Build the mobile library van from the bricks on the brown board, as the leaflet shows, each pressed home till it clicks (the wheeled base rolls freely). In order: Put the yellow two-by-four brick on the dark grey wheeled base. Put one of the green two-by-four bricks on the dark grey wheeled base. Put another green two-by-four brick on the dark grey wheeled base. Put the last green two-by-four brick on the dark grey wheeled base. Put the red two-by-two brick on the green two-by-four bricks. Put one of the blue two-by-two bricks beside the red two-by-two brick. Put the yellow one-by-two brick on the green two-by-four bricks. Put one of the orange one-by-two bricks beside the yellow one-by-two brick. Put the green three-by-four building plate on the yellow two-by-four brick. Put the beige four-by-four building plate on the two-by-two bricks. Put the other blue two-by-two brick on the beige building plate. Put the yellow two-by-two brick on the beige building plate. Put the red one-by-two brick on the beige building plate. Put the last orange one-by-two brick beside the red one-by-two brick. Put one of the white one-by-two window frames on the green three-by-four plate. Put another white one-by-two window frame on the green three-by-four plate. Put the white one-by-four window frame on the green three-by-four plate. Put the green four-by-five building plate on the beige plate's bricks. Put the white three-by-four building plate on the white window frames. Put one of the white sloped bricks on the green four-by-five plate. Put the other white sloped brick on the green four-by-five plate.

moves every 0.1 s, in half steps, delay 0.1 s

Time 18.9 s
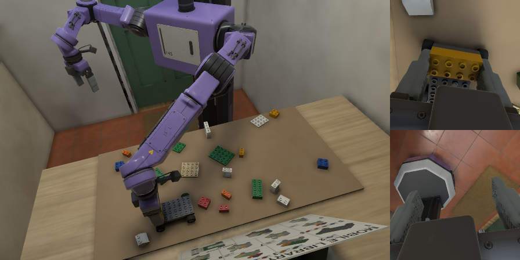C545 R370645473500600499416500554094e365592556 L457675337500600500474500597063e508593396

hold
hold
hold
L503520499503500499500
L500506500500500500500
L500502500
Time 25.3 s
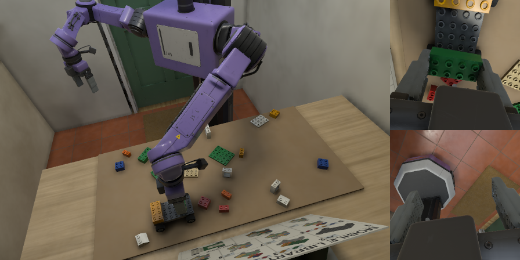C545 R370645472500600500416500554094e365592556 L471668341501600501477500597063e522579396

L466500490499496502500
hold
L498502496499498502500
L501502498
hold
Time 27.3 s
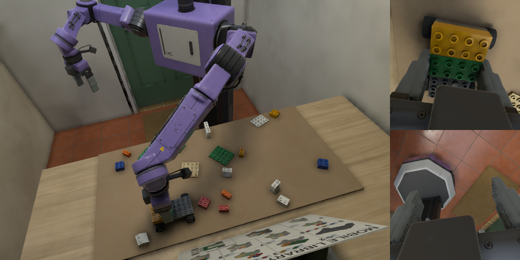C545 R370645473500600499416500554094e365592556 L464675339500600500474500597063e516586395

hold
hold
hold
hold
hold
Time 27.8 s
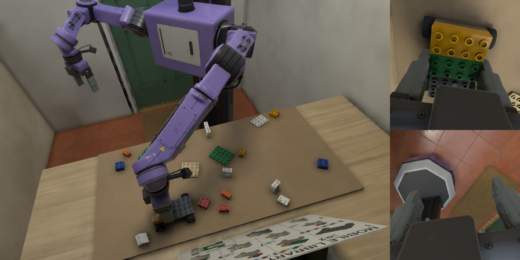C545 R370645473500600499416500554094e365592556 L464675339500600500474500597063e516587395

hold
hold
L503520499501500498500
L501506498
L500502500500500500500
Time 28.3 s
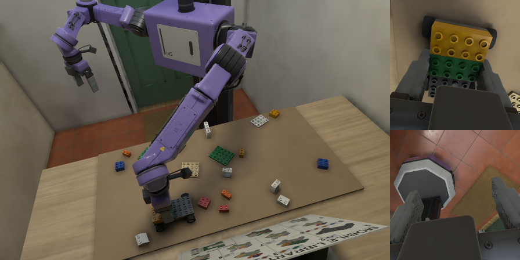C545 R370645472500600500416500554094e365592556 L464675339500600500474500597063e516586395

L500502500500500500514
L501502498500498500508
L500500500
L500488500
L499474502
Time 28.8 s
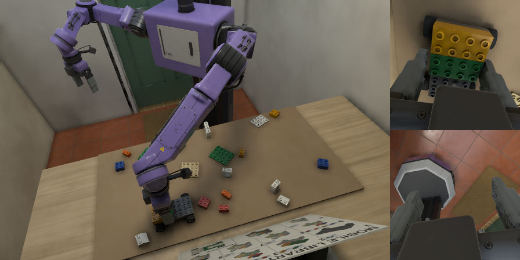C545 R370645472500600500416500554094e365592556 L464675339500600500473500596071e516585395

L497458512500496500500
L493450526500492500500
L484460554500482500500
L475478579501472498510e502444523
L465498610501462498500
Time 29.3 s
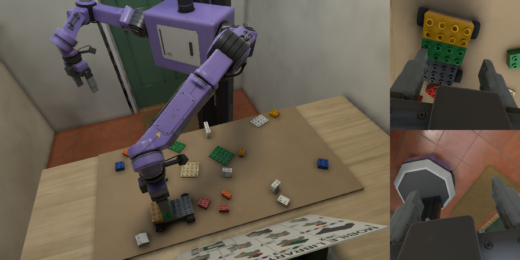C545 R370645472500600500416500554094e365592556 L462666345500600500466500594071e518577397

L458512628501456498500
L461534627500456500500
L467554610500460500500
L477558580500472500500
L484550551502482501500
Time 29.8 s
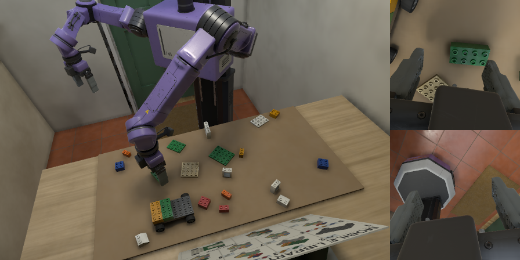C545 R370645472500600500416500554094e365592556 L454672372500600499438501579081e512565406

L493530526
L498514511502496501500
hold
hold
hold
L499518497
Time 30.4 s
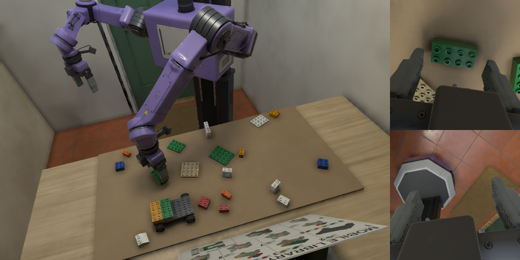C545 R370645472500600500416500554094e365592556 L453676376500600500434500575081e507566407

L500534496500498500495
L500540496
L499532497
L500520500
hold
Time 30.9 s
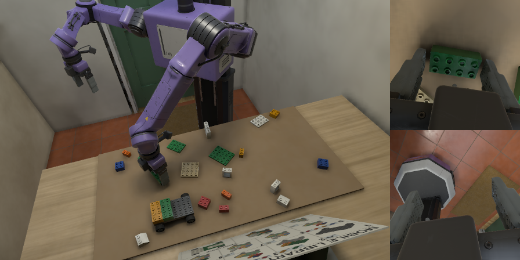C545 R370645472500600500416500554094e365592556 L453682376500600500433500574076e505570406

hold
hold
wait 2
L500502500500500500460
L500502500500500500460
L500502500500500500460
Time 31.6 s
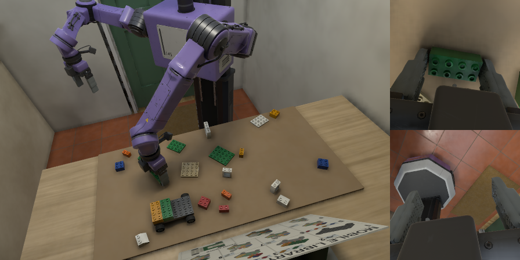C545 R370645472500600500416500554094e365592556 L453683376500600500433500574063e505570406

L500502500500500500490
L500496500500500500490
L500482500500500500490
L504458493500502500500e522478502
L511430483500506500500e536468504
L523420465501514498500e550470496
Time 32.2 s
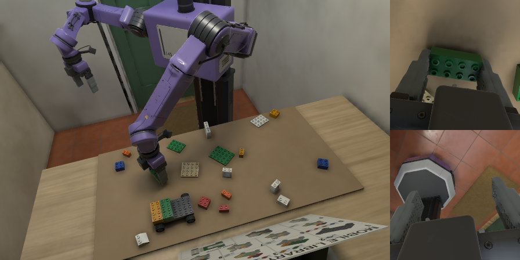C545 R370645472500600500416500554094e365592556 L453678375500600500434500575063e506568406

L537428438501524498500
L553450410500534500500
L565476387500544500500
L571494382500546500500
L567502388500542500500
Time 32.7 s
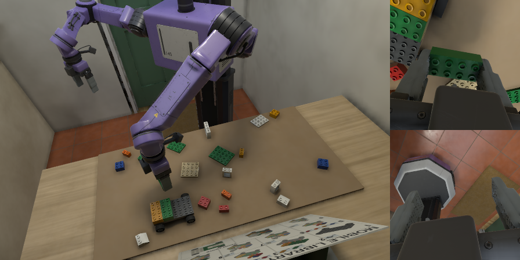C545 R370645472500600500416500554094e365592556 L463665357500600500454500589063e519566402

L553506413498532499500
L536512440498524499500
L520514465498514499500
L508512484
hold
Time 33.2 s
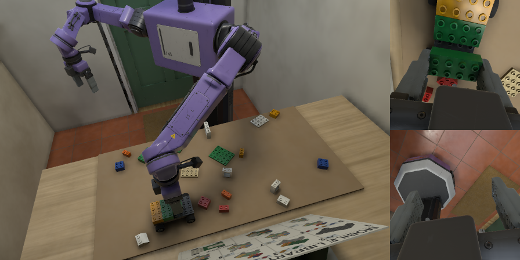C545 R370645472500600500416500554094e365592556 L473667341500600500473500596063e525576396

hold
hold
L497524501
L494544501
L494544501500502500500
L496528500
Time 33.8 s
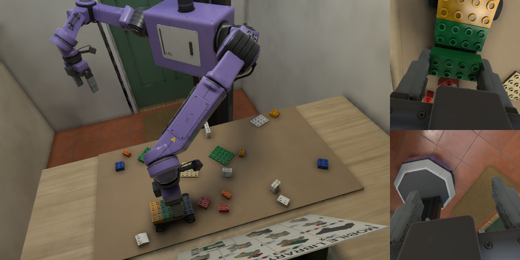C545 R370645472500600500416500554094e365592556 L472671341500600500473500596063e523578396

L499514502
L500508504
L500510504
L501514503
L502522501503500499500
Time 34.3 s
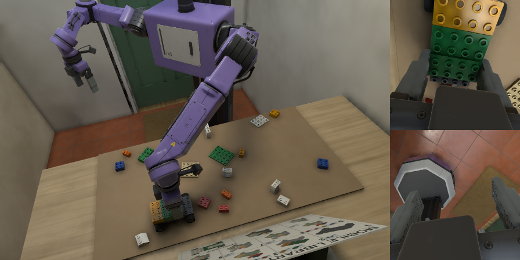C545 R370645472500600500416500554094e365592556 L472674341500600499474501597063e523580395

L504530500
L504536500504500498500
L506538502
L504534500
hold
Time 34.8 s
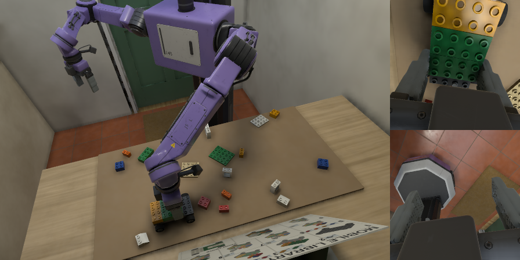C545 R370645472500600500416500554094e365592556 L472675341500600500474500597063e522581395

hold
hold
hold
hold
L504520500503500499500e507508497
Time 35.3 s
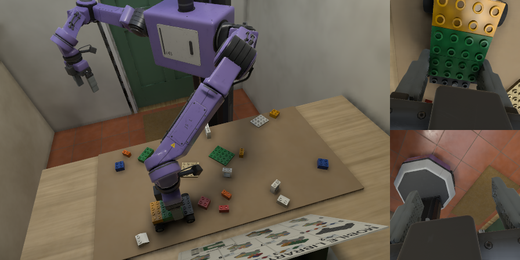C545 R370645473500600499416500554094e365592556 L472675341500600500474500597063e522581395

L502506501500500500500e508498498
L500502500
L498502499500500500515
L500502500500500500508
hold
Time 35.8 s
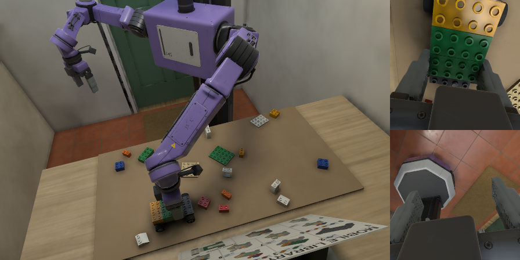C545 R370645472500600500416500554094e365592556 L472675341500600500474500597064e523581395

L500502500
L500500500
L500488500
L499474502
L494456510500504500500
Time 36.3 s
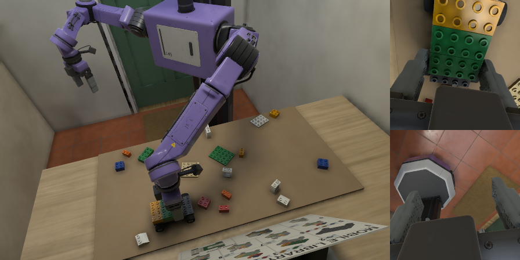C545 R370645472500600500416500554094e365592556 L472674341500600500474500597071e523580395

L485448526500510500500
L469460552500518500500
L455480578500528500510
L437496605501538498500
L428500623501546498500e478470519
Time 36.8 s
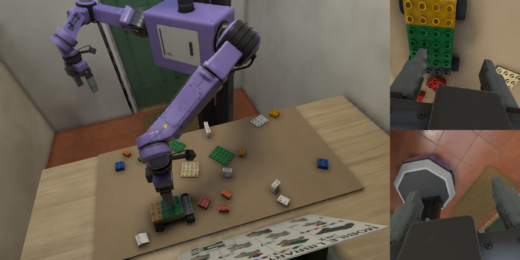C545 R370645472500600500416500554094e365592556 L466665352500600499487501599081e524572398

L421502635503550499500
L419502638502550501500
L419506638502550501500
L421512635500550500500
L428534623501546498500e440510519
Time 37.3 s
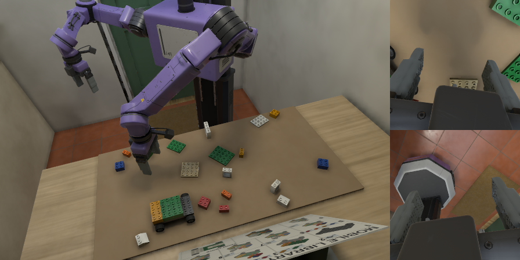C545 R370645472500600500416500554094e365592556 L448666382500600499526501597081e516566404

L440554604502538501500
L457560575502528501500
L471550548502518501500
L487530525
hold
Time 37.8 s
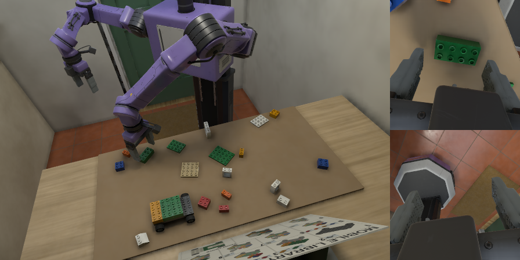C545 R370645472500600500416500554094e365592556 L437676402501600500549500587081e503570407

hold
hold
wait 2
L499518497
L499534497500498500495
L499540497
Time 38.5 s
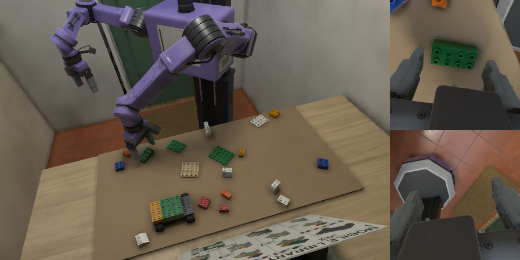C545 R370645472500600500416500554094e365592556 L437677402500600500549500587081e502571407

L498532499
L500520500
hold
hold
hold
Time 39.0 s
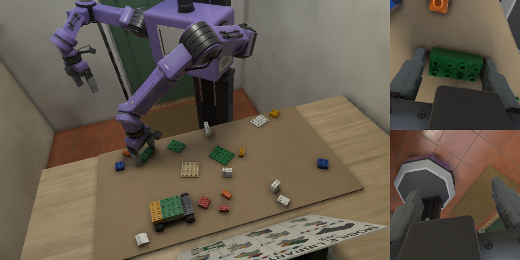C545 R370645472500600500416500554094e365592556 L436683402500600500548500588076e500574407

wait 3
L500502500500500500460
L500502500500500500460
L500502500500500500460
L500502500500500500490
L500496500500500500490
L500484500500500500490
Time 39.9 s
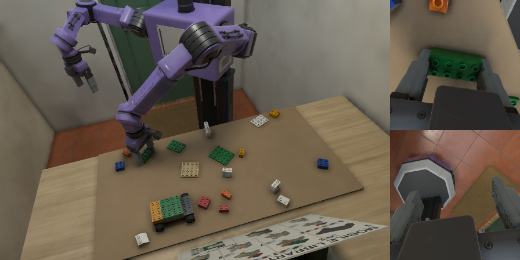C545 R370645472500600500416500554094e365592556 L436683402500600500548500588063e500574407

L503464495
L509440489500496500500
L521430475500490500500
L534434458500484500500e552466493
L552454434500474500500e560478484
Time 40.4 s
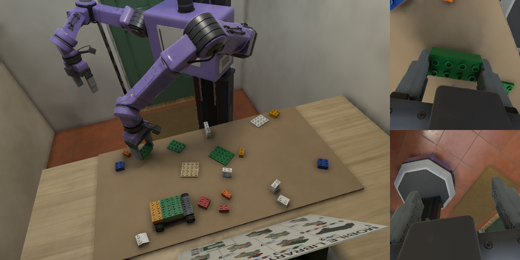C545 R370645472500600500416500554094e365592556 L438674399500600500546500589063e504568407

L566478412500466500500
L579494396500460500500
L586500389500458500500
L588500385500456500500
L589502384500456500500e555516478
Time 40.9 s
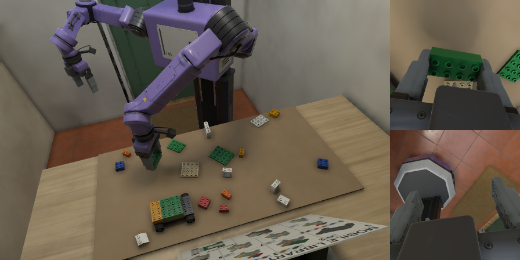C545 R370645472500600500416500554094e365592556 L453667380500600500522500598063e518566403

L589502384500456500500e549522479
L588502385499458497500e543526480
L579502396498460499500
L569502411498466499500
L553502432498474499500
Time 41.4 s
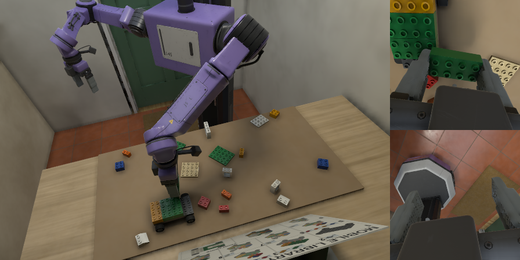C545 R370645472500600500416500554094e365592556 L472667354500600500488500599063e529570398

L536500454500482500500
L520502472500490500500
hold
hold
hold
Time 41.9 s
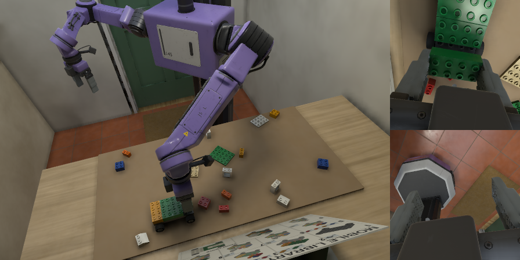C545 R370645472500600500416500554094e365592556 L480667343500600500474500597063e532573397

L499524502
L497544501
L497546501
L497530498
L497514501
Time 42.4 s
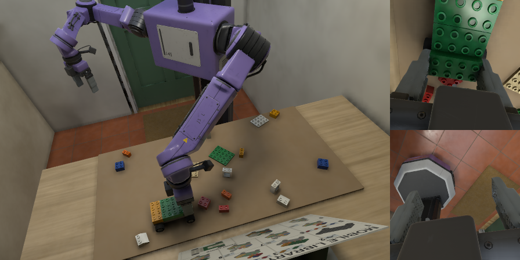C545 R370645472500600500416500554094e365592556 L480674343500600500474500597063e530576396

L500508504
L501510506
L501514503
L502522501503500499500
L503528499
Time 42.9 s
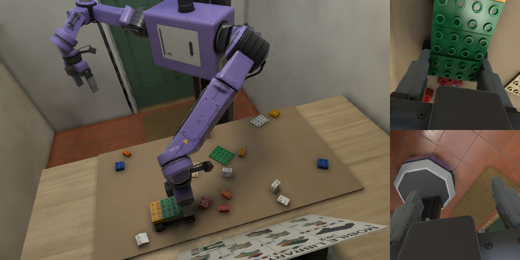C545 R370645472500600500416500554094e365592556 L480675343500600499474501597063e529577395

L504534500504500498500
L506538502
hold
L506534502
L504534500
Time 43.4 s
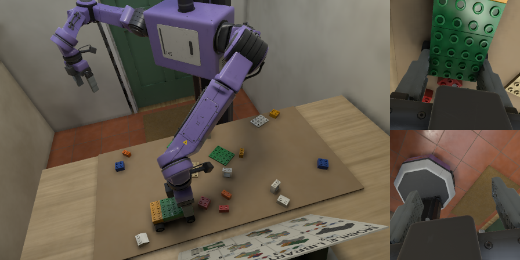C545 R370645473500600499416500554094e365592556 L480675343500600500474500597063e529578395

hold
hold
hold
hold
L503518499501500498500
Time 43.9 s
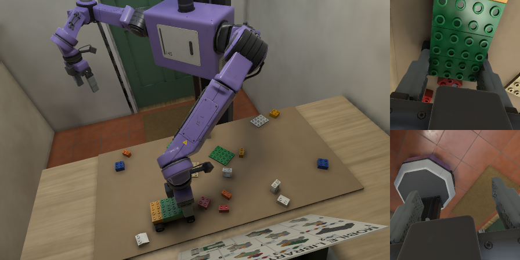C545 R370645473500600499416500554094e365592556 L480675343500600500474500597063e529578395

L500506500500500500500
L498502499
L500502500500500500514
L500502500500500500508
hold
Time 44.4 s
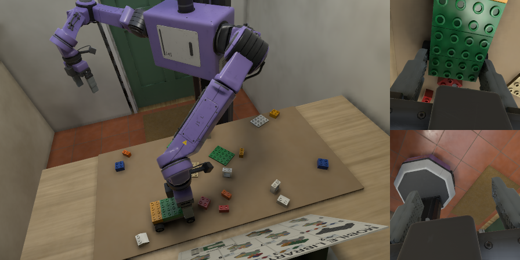C545 R370645472500600500416500554094e365592556 L480675343500600500474500597076e529577395

hold
L500500500
L500492500
L500480500
L503468502500504500500
L508462503500512500500
